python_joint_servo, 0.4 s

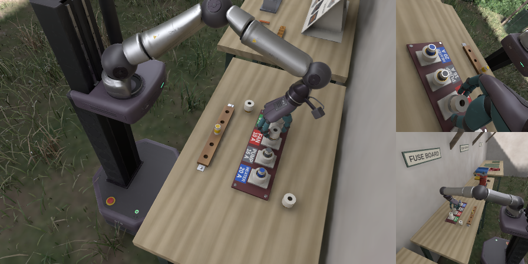R joints -33 65 -56 59 33 97 138, 604 43 73, 15 9 -98, -86 -48 -18, 43, tips 16 18 124, 24 76 125, 6 77 125, -10 40 59, -22 41 54. Torso joints 655. Base. Camera 583 -614 848, -23 57 -79, 93 37 0
arm.servo_j([-0.568, 1.141, -0.971, 1.025, 0.569, 1.692, 2.401])
arm.gripper.move(0.043)
arm.move_thumb(0.016, 0.018, 0.124)
arm.move_index(0.024, 0.076, 0.125)
arm.move_middle(0.006, 0.077, 0.125)
arm.move_ring(-0.010, 0.040, 0.059)
arm.move_little(-0.022, 0.041, 0.054)
torso.move(0.655)
base.move(0.000, 0.000, 0.000)

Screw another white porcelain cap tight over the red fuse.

arm.servo_j([-0.747, 0.949, -0.901, 1.384, 0.255, 1.081, 1.492])
arm.move_thumb(0.015, 0.018, 0.124)
arm.move_middle(0.006, 0.076, 0.125)
arm.move_ring(-0.010, 0.040, 0.063)
arm.move_little(-0.022, 0.039, 0.059)
